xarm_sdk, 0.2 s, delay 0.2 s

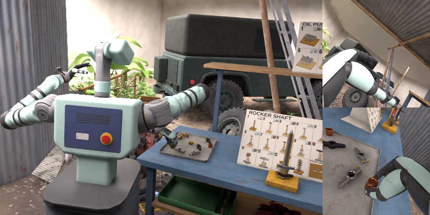R 383 -269 58, 35 -13 -93, -45 -89 -4, 10, tips 13 22 104, 13 52 105, 5 37 55. L 483 256 429, 22 -96 15, -89 -26 -37, 81, tips 13 10 103, 18 -89 104, 3 -89 105. Base. Camera -983 -385 633, 96 13 -26, 15 -99 5
right.set_servo_cartesian([382.6, -268.7, 57.5, -177.5, -21.7, -27.5])
right.set_gripper_position(105)
right.move_thumb(13.2, 22.0, 104.1)
right.move_index(12.9, 51.9, 105.2)
right.move_middle(5.3, 37.1, 55.3)
left.set_servo_cartesian([482.9, 256.4, 429.1, -67.6, -66.6, 171.8])
left.set_gripper_position(850)
left.move_thumb(12.7, 10.3, 103.3)
left.move_index(17.8, -89.0, 104.3)
left.move_middle(3.4, -89.5, 105.3)
base.move(0.0, 0.0, 0.0)

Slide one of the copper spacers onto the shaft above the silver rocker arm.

right.set_servo_cartesian([370.4, -353.5, 81.0, -164.1, -10.9, -43.1])
right.set_gripper_position(0)
right.move_thumb(14.1, 33.3, 101.4)
right.move_index(14.4, 40.6, 101.8)
right.move_middle(5.3, 37.1, 53.3)
left.set_servo_cartesian([482.1, 253.4, 430.0, -67.8, -66.7, 172.1])
base.move(0.1, 0.0, 0.0)
